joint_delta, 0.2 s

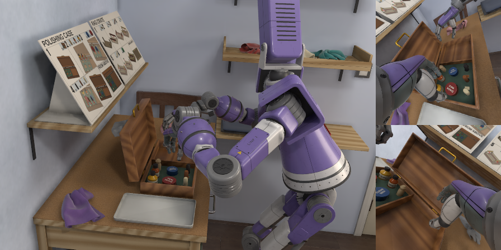R joints 24 36 -6 126 37 -57 4, 487 -188 132, 34 14 -93, 85 37 37, 60, tips 15 10 124, 21 84 126, 4 84 125, -12 85 122. L joints 73 53 -53 127 66 -69 11, 425 96 173, 0 0 -100, -60 80 0, 50, tips 15 -15 125, 24 -79 126, 6 -80 126, -10 -40 66. Torso joints 454. Base. Camera 214 1319 826, 13 -91 -39, -99 -16 5

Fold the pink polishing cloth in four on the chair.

R498502502498503503499500t500500500i500500500m500501500r500500500 L502496499500498497503499t500500500i500500500m500500500r500500500 B502492488
